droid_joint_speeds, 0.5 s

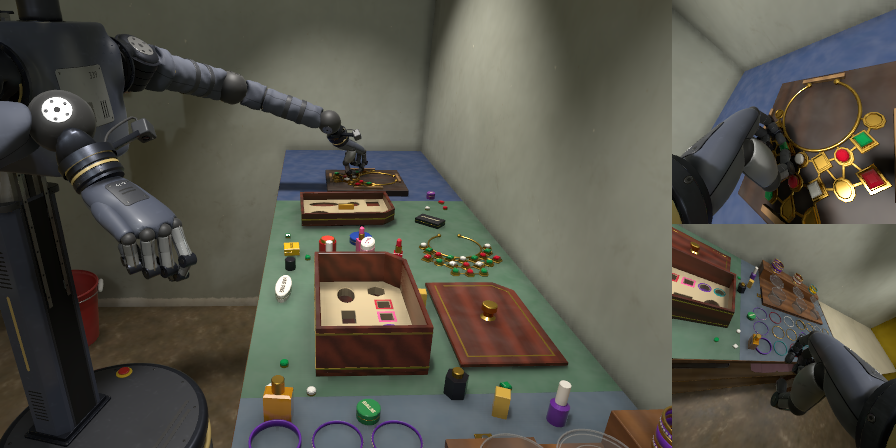R joints 32 77 -30 128 49 -78 60, 478 -364 982, 5 -2 -100, 96 -26 5, 16, tips 17 25 106, 17 68 108, 6 44 74, -10 40 66, -21 39 60. L joints 51 67 -66 54 49 -45 62, 538 710 809, 3 4 -100, -54 -84 -5, 2, tips 18 -34 106, 19 -57 108, 6 -45 63, -10 -42 56, -22 -42 51. Torso joints 685. Base. Camera 803 -834 1290, -19 90 -39, 98 22 2

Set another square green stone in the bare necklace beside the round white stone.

[0.00, 0.00, 0.00, 0.00, 0.00, 0.00, 0.00, 0.84, 0.000, 0.000, 0.000, 0.000, 0.000, 0.000, 0.000, 0.000, 0.000, 0.000, 0.000, 0.000, 0.000, 0.000, 0.000, 0.00, -0.02, 0.00, -0.02, -0.01, -0.03, 0.02, 1.00, 0.000, 0.000, 0.000, 0.000, 0.000, 0.000, 0.000, 0.000, 0.000, 0.000, 0.000, 0.000, 0.000, 0.000, 0.000, 0.000, 0.000, 0.000, 0.000]
